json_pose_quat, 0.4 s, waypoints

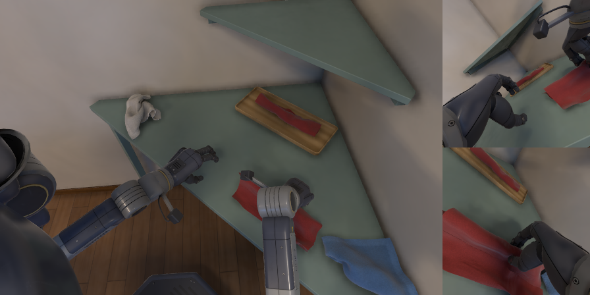R 517 -103 40, 0 0 -100, 100 -1 0, 14, tips 14 25 125, 24 54 126, 6 55 125, -10 42 56, -22 42 51. L 422 120 113, 58 -3 -82, -82 3 -58, 54, tips 15 -12 124, 23 -82 125, 6 -81 125, -10 -40 66, -22 -39 59. Base. Camera 163 -210 776, 41 42 -81, 67 -74 -5
{"right": {"position": [0.517, -0.103, 0.040], "rotation": [0.001, -0.712, -0.702, 0.000], "gripper": 0.014, "thumb": [0.014, 0.025, 0.125], "index": [0.024, 0.054, 0.126], "middle": [0.006, 0.055, 0.125], "ring": [-0.010, 0.042, 0.056], "little": [-0.022, 0.042, 0.051]}, "left": {"position": [0.422, 0.120, 0.113], "rotation": [0.209, -0.659, 0.688, -0.219], "gripper": 0.054, "thumb": [0.015, -0.012, 0.124], "index": [0.023, -0.082, 0.125], "middle": [0.006, -0.081, 0.125], "ring": [-0.010, -0.040, 0.066], "little": [-0.022, -0.039, 0.059]}, "base": [0.000, 0.000, 0.000]}

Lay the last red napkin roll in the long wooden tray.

{"right": {"position": [0.516, -0.102, 0.042], "rotation": [0.003, -0.712, -0.702, 0.003], "gripper": 0.000, "thumb": [0.017, 0.052, 0.117], "index": [0.021, 0.041, 0.121], "middle": [0.005, 0.044, 0.120]}, "left": {"position": [0.422, 0.119, 0.113], "gripper": 0.055, "middle": [0.006, -0.082, 0.125], "little": [-0.021, -0.039, 0.059]}}
